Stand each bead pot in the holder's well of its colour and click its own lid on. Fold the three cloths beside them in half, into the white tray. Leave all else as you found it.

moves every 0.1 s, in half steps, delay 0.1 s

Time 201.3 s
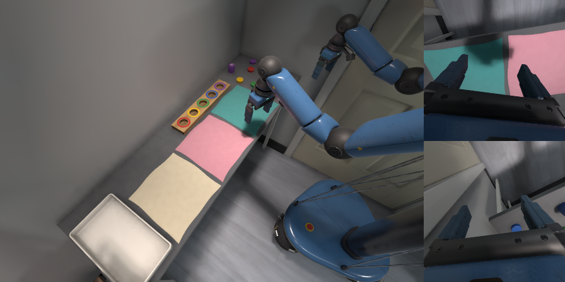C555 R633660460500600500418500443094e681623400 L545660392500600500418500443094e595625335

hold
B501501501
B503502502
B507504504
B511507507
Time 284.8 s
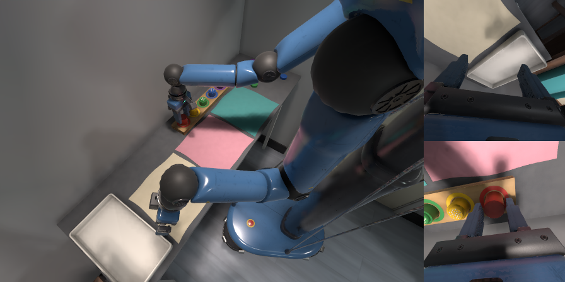C555 R465673401500600500442500419037e544603396 L462649291468595501498500400094e552627305

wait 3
R500498500
R500496500
R500494500
R501494499
hold
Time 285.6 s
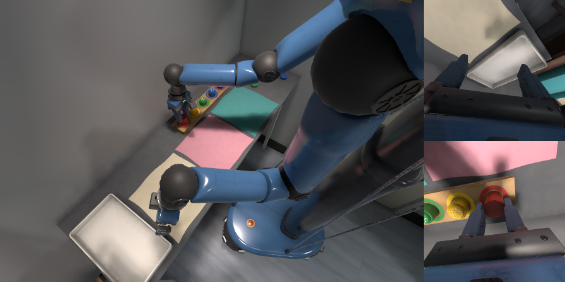C555 R465672401500600500442500419037e544603396 L462649291468595501498500400094e552627305

R500498500
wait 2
R500500500
R500502500
R500504500
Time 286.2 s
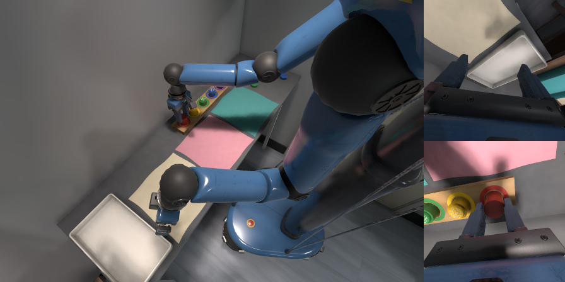C555 R465672401500600500442500419037e544603396 L462649291468595501498500400094e552627305

R500504500
hold
hold
R503500500500500500521
hold
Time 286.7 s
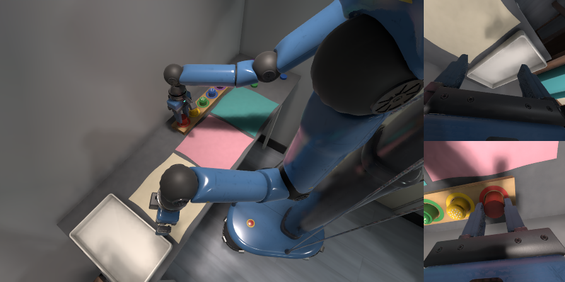C555 R465673401500600500442500419037e544603396 L462649291468595501498500400094e552627305

R500500500
hold
hold
hold
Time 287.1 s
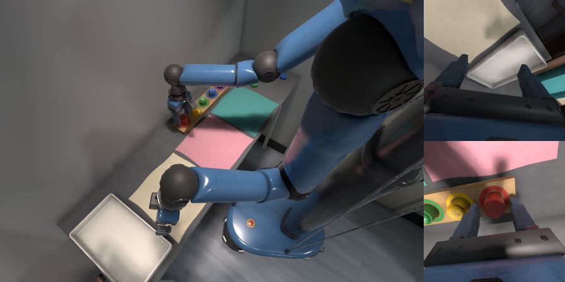C555 R465673401500600500442500419058e544603396 L462649291468595501498500400094e552627305

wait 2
R500492500
R501482501
R506468503
R510458510
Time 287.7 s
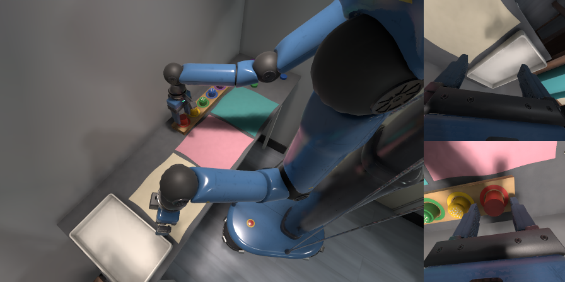C555 R465671401500600500442500419058e544603396 L462649291468595501498500400094e552627305

R527468529
R546488550
R558498564
R562500568
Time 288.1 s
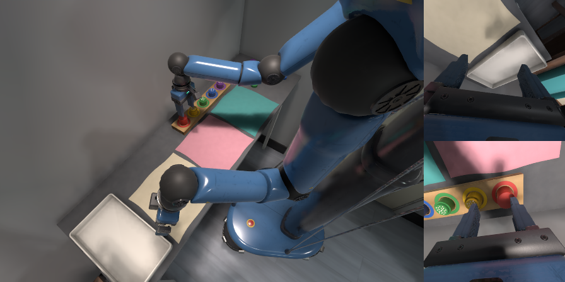C555 R471665407500600500442500419058e550608398 L462649291468595501498500400094e552627305

R564500570
R564500570
R563500567
R563500567
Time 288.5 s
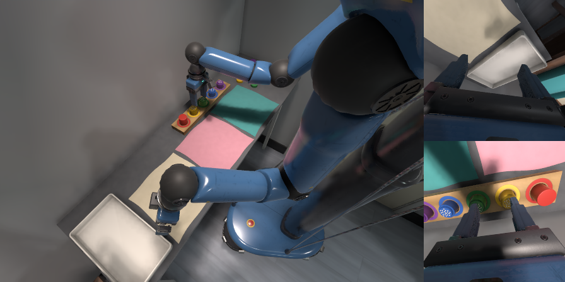C555 R485665423500600500442500419058e562615403 L462649291468595501498500400094e552627305

R564500570
R564500570
R564500570
R562500568
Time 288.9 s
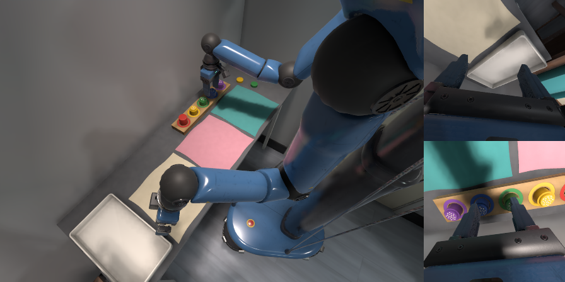C555 R499665438500600500442500419058e571619406 L462649291468595501498500400094e552627305

R562500568
R564500570
R565500568
R562500568
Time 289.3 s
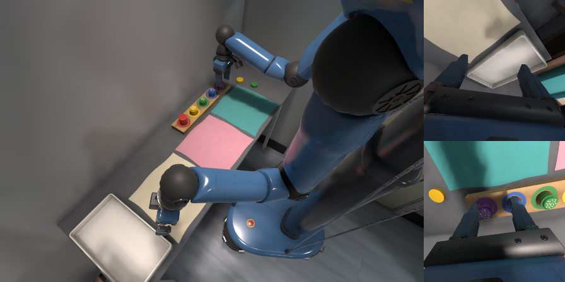C555 R513665453500600500442500419058e578621410 L462649291468595501498500400094e552627305

R562500568
R562500568
R559500565
R553504560
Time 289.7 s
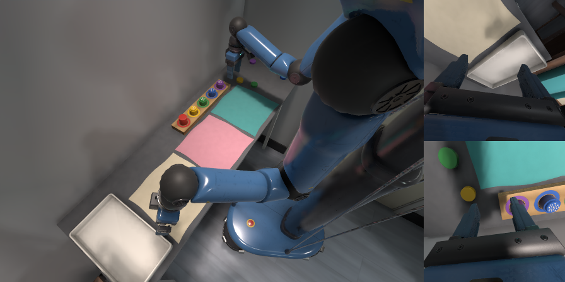C555 R527665468500600500442500419058e583622414 L462649291468595501498500400094e552627305

R540518545
R526532528
R513542512
R504542504
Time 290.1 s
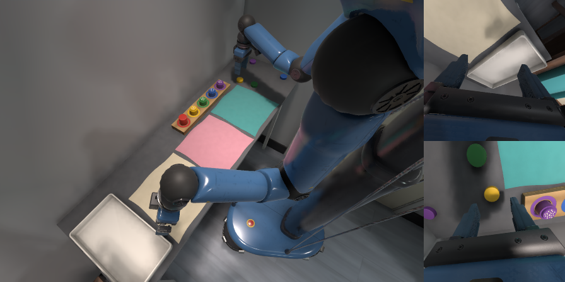C555 R536669479500600500442500419058e586622417 L462649291468595501498500400094e552627305

R500534500
R500522500
hold
hold
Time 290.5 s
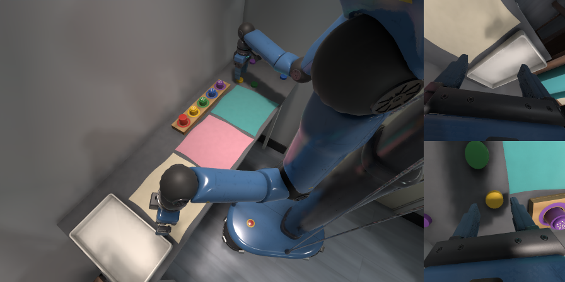C555 R537676479500600500442500419058e586622417 L462649291468595501498500400094e552627305

R500500500
hold
hold
R500504500
R500510500
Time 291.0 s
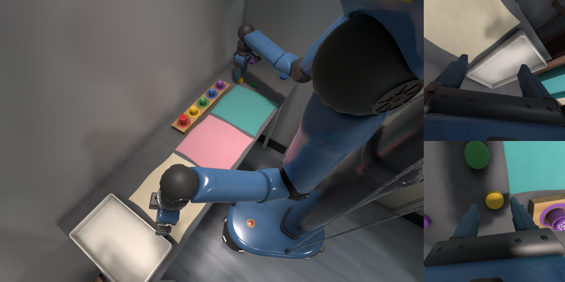C555 R537677479500600500442500419058e586622417 L462649291468595501498500400094e552627305

R500518500
R501522499
R501524499
R500524500
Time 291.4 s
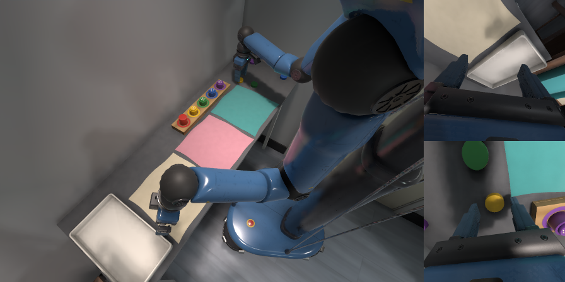C555 R537680479500600500442500419058e586622416 L462649291468595501498500400094e552627305

R500518500
R500512500
R500506500
R500502500
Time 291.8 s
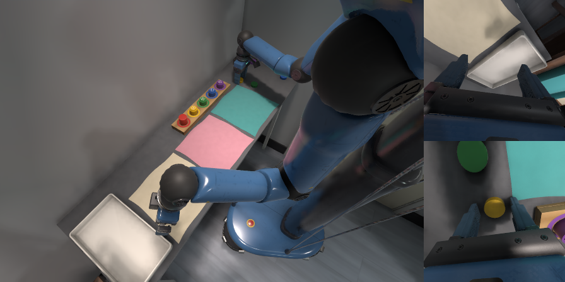C555 R537685479500600500442500419058e586622416 L462649291468595500498500400094e552627305

hold
R500500500500500500472
hold
hold
hold
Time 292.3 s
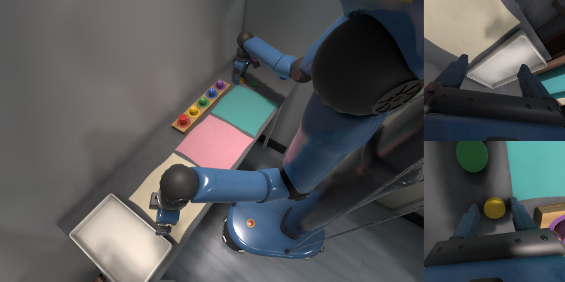C555 R537685479500600500442500419053e586622417 L462649291468595501498500400094e552627305

hold
hold
hold
R500500500500500500493
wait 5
R500490500
R500480500
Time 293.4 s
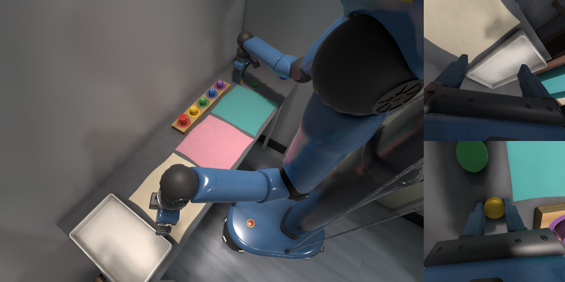C555 R537685479500600500442500419037e586622417 L462649291468595501498500400094e552627305

R501464499
R500448497
R496438496
R490436490
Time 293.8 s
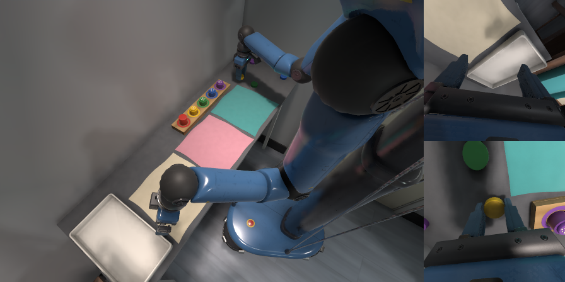C555 R537677479500600500442500419037e586622416 L462649291468595500498500400094e552627305

R475448474
R458464457
R442482442
R435494435
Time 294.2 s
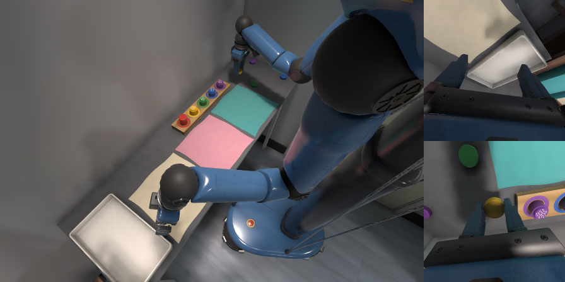C555 R531666474500600500442500419037e584622415 L462649291468595500498500400094e552627305

R434498431
R434500431
R434500431
R434500431
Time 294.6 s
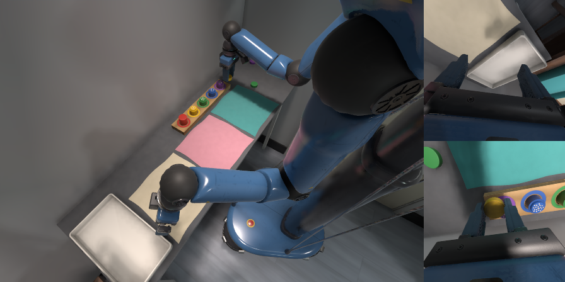C555 R517665458500600500442501419037e579621411 L462649291468595500498500400094e552627305

R434500431
R432500432
R432500432
R434500431
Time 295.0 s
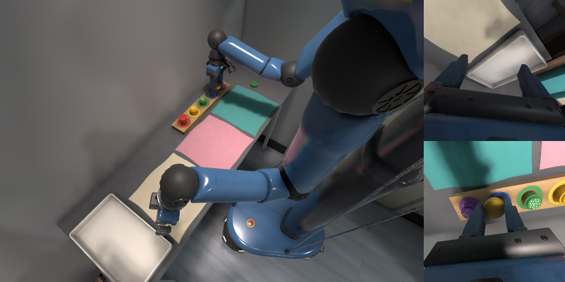C555 R502666443500600500442501419037e572619408 L462649291468595500498500400094e552627305

R434498431
R434498433
R438498435
R442500439
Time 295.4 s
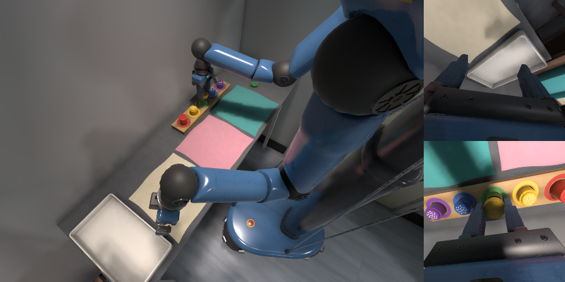C555 R487666428501600500442501419037e562616405 L462649291468595500498500400094e552627305

R454508453
R470516468
R484520485
R497518497
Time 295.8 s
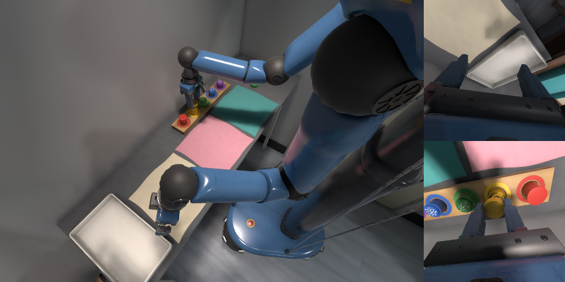C555 R476667417501600500442500419037e555611401 L462649291468595501498500400094e552627305

R501510501
hold
hold
hold
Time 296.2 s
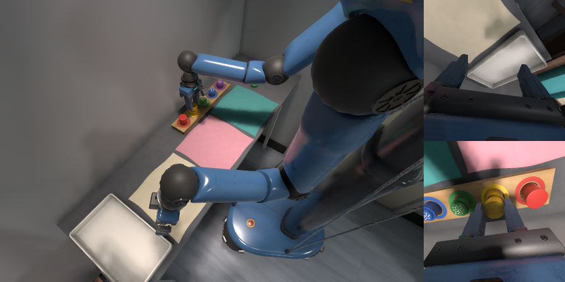C555 R476670417500600500442500419037e554611401 L462649291468595500498500400094e552627305

R499502499
R499506499
R500508500
R500510500
R500510500
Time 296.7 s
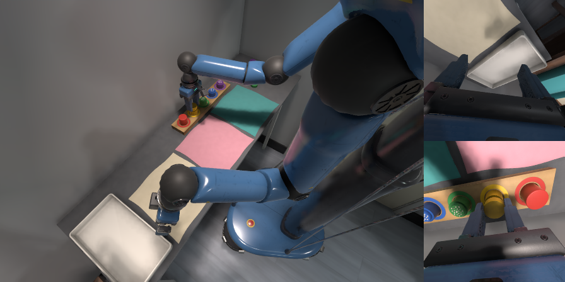C555 R476671417500600500442500419037e554611401 L462649291468595501498500400094e552627305

R500506500
R500504500
R500502500500500500510
hold
hold
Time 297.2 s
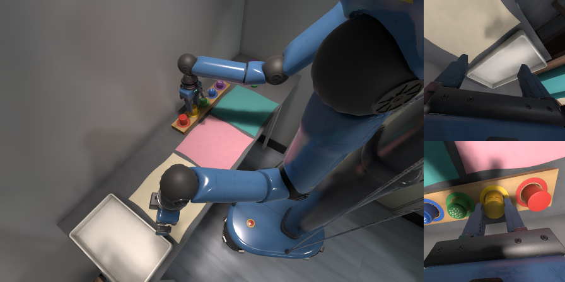C555 R476673417500600500442500419037e554611401 L462649291468595501498500400094e552627305

hold
hold
hold
hold
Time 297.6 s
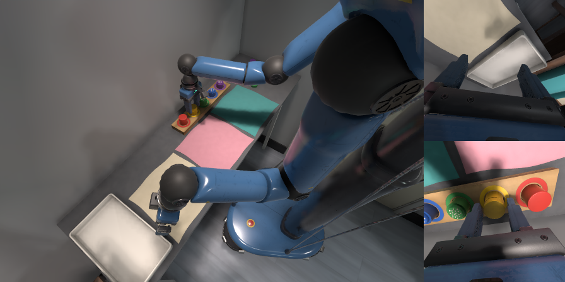C555 R476673417500600500442500419047e554611401 L462649291468595501498500400094e552627305

hold
R501492499
R500484500
R500482500
R500482500
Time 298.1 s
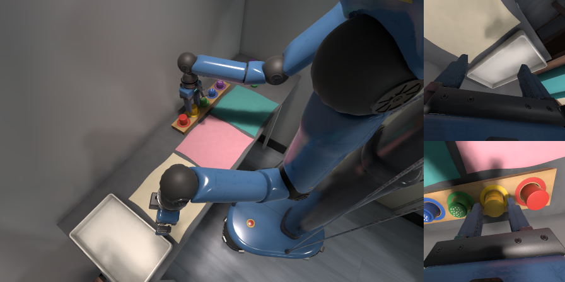C555 R476671416500600500442500419047e554611401 L462649291468595501498500400094e552627305

hold
hold
R500500500500500500466
R500498500
hold
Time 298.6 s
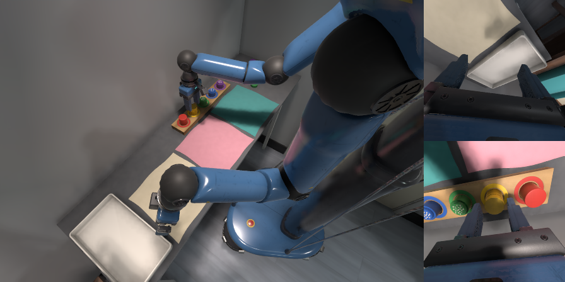C555 R476669416500600500442500419047e554611401 L462649291468595501498500400094e552627305

hold
hold
hold
hold
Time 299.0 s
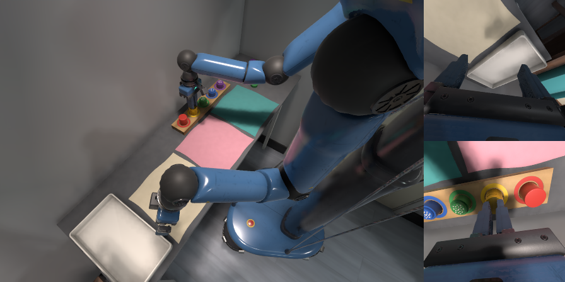C555 R476669416500600500442500419013e554611401 L462649291468595501498500400094e552627305

hold
R501504501
R503506500
R503508500
R501508499
R503512500
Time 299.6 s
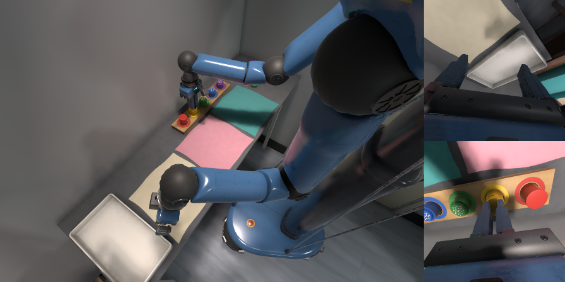C555 R476670417500600500442500419013e555611401 L462649291468595501498500400094e552627305

R503516500
R503520500
R503524500
R503528500
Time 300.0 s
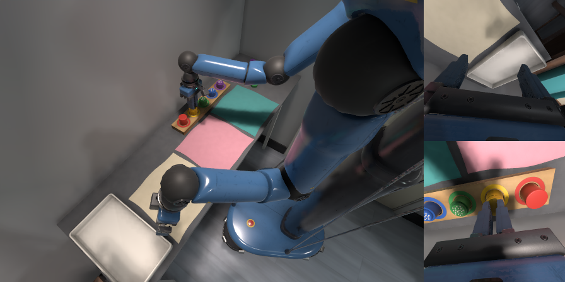C555 R476670416499600500442500419013e554611401 L462649291467595501498500400094e552627305

R503530500
hold
hold
hold
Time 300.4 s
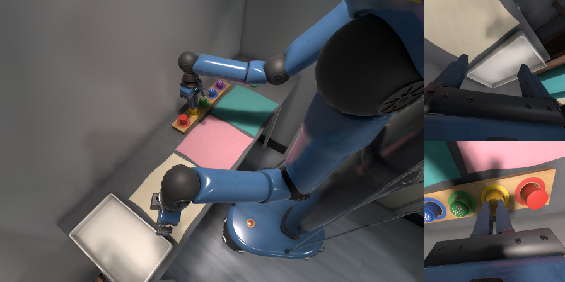C555 R476671416499600500442500419013e554611401 L463649290467595501498500400094e552627305

R503526500
R503520500
R503512500
R500506500
R500500500
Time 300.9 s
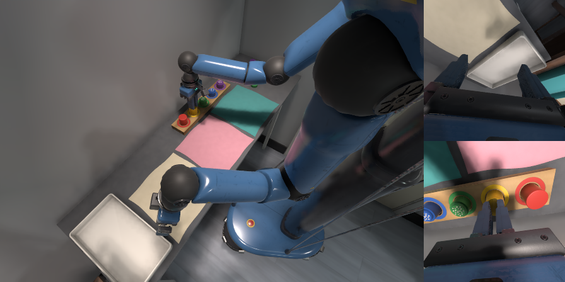C555 R476671416500600500442500419013e554611401 L462649291468595501498500400094e552627305

R500496500500500500535
hold
hold
R500498500
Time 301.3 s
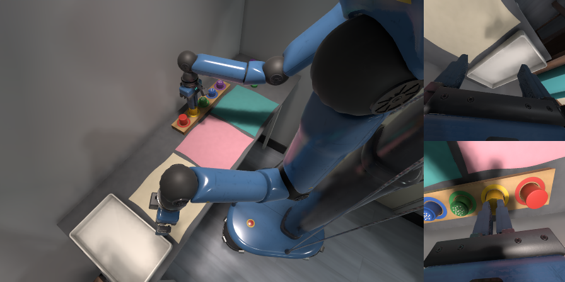C555 R476670417500600500442500419013e554611401 L462649291468595500498500400094e552627305

hold
hold
hold
hold
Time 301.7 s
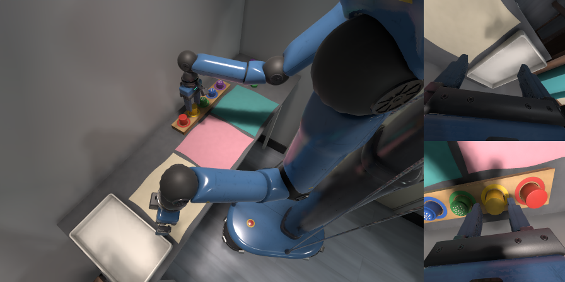C555 R476670417500600500442500419048e554611401 L462649291468595501498500400094e552627305

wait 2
R500506500
R500512500
R500514500
R500512500
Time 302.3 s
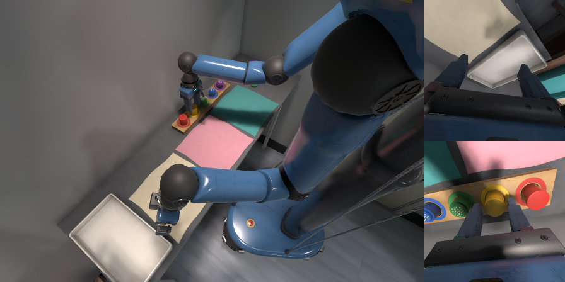C555 R476672417500600500442500419048e554611401 L462649291468595501498500400094e552627305

hold
R500502500
R500500500500500500484
hold
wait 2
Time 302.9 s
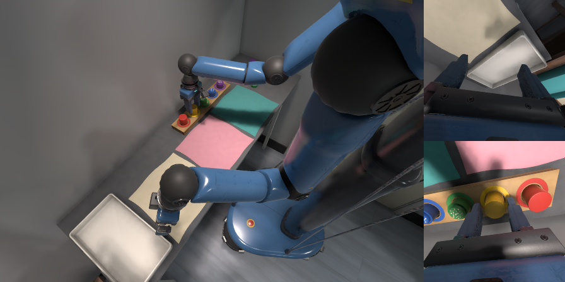C555 R476673417500600500442500419048e554611401 L462649291468595501498500400094e552627305

hold
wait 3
R501498499
R501496499
R500494500
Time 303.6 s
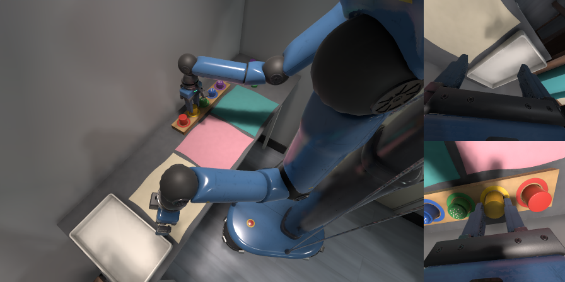C555 R476673417500600500442500419037e554611401 L462649291468595501498500400094e552627305

hold
hold
R500498500
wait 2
R500500500
R500504500
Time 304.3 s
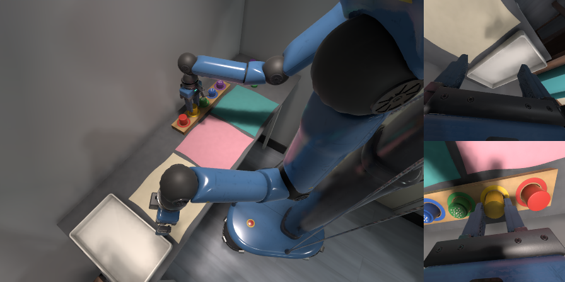C555 R476672417500600500442500419037e554611401 L462649291468595500498500400094e552627305

hold
R500502500
R500502500
hold
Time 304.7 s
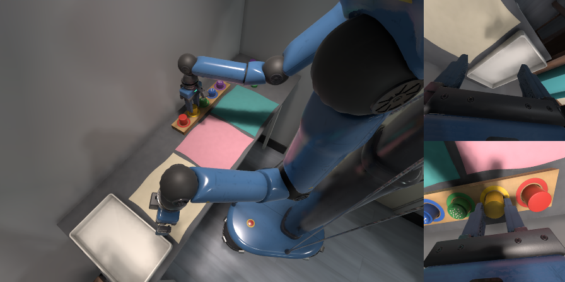C555 R476673417500600500442500419037e554611401 L462649291468595501498500400094e552627305

hold
hold
hold
R501502501
hold
hold
R500502500500500500521
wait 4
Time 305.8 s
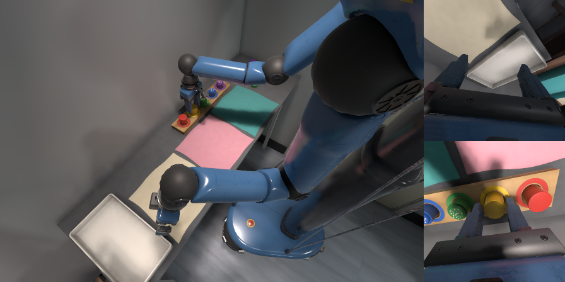C555 R476673417500600500442500419052e554611401 L462649291468595501498500400094e552627305

hold
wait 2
R500492500
R501482501
R506468503
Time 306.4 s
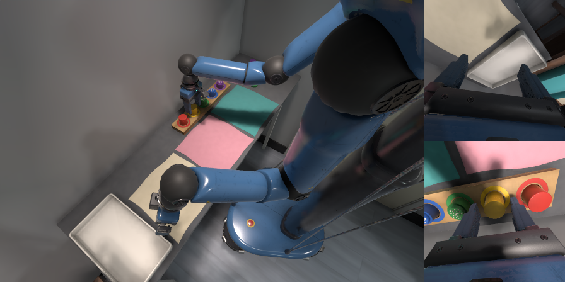C555 R476673417500600500442500419058e554611401 L462649291468595501498500400094e552627305

R513460507
R534468522
R556486537
R569496547
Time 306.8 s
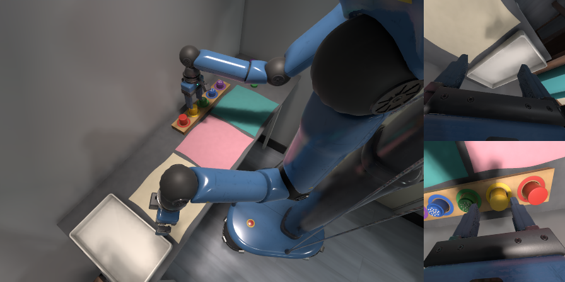C555 R480665419500600500442500419058e558613402 L462649291468595501498500400094e552627305

R576498551500500500497
R580500552
R579502554
R577500552
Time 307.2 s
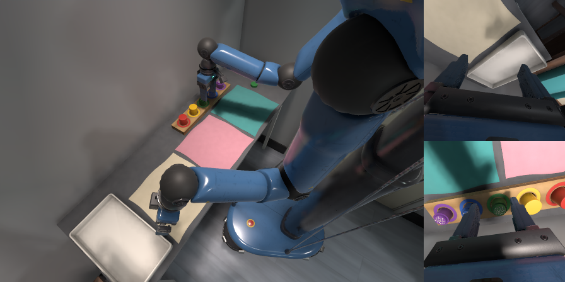C555 R496665430499600500442499419055e571620404 L462649291468595501498500400094e552627305

R576500551
R577500552
R577500552
R579500551
